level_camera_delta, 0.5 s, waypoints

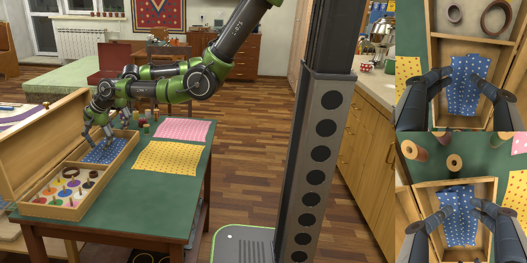R -341 518 1187, -4 100 0, 99 4 -15, 31, tips 0 -24 145, 12 24 146, -12 24 146. L -365 519 998, -2 100 0, -99 -2 13, 31, tips 0 24 145, 12 -24 146, -12 -24 146. Base. Camera 1371, 1 42 91, 100 -1 0

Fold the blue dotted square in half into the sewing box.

R512546498500499498482t500513497i500489498m500489498 L510546506500500499482t500491499i500508499m500509499 B500501500
